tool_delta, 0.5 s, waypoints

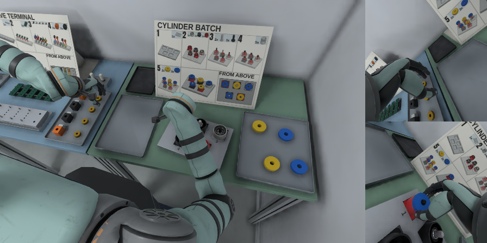R -54 607 423, 0 100 0, 2 0 100, 41, tips 11 13 104, 20 67 105, 6 66 105. L -345 531 466, 0 100 0, -5 0 -100, 36, tips 13 -15 104, 20 -64 105, 6 -64 105. Base. Camera 661, -7 83 55, 100 8 0

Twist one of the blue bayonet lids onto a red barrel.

R501500501500500587484t505538486i498480496m499481494 L500500500500500500501t500500500i500500500m500500500 B500500500
